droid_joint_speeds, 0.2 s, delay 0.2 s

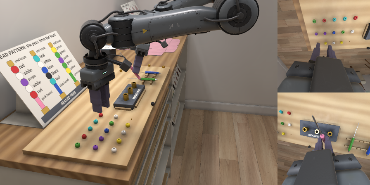R joints -12 19 -40 103 -9 -64 36, 306 -59 131, 25 18 -95, 29 -95 -10, 12. L joints -16 -3 8 104 15 -88 -40, 328 305 150, 0 0 -100, -30 -95 0, 27. Torso joints 745. Base. Camera 65 935 502, 21 -88 -42, -98 -21 -4

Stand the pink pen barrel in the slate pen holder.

[0.23, -0.01, -0.79, -0.23, 1.14, 0.69, -0.52, 0.92, 0.00, 0.00, 0.00, 0.00, 0.00, 0.00, 0.00, 0.72, 0.000, 0.000, 0.000, 0.00]
